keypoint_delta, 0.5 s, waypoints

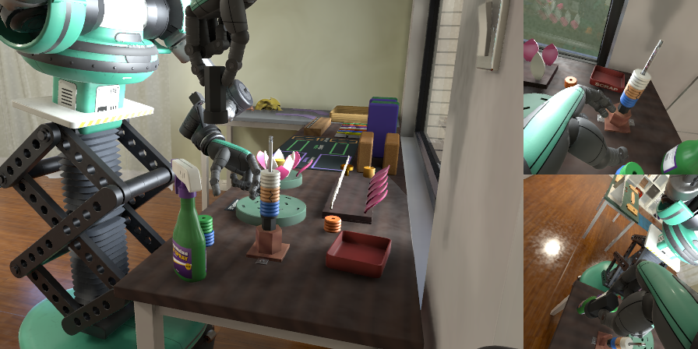R -59 32 568, -1 100 -1, -90 -1 44, 10, tips 15 30 124, 15 64 125, 6 45 63, -10 43 56, -22 42 51. L -49 269 819, -1 61 -80, -100 -1 1, 56, tips 15 -11 125, 24 -82 126, 6 -82 126, -10 -40 66, -21 -39 59. Base. Camera 370, 0 28 96, 100 -2 0

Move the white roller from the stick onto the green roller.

R500500500491499504508500496t501511497i501489497m500499500r500500500l501499500 L608454475441500537432500486t500500500i500500500m500500500r500500499l500500500 B500500500
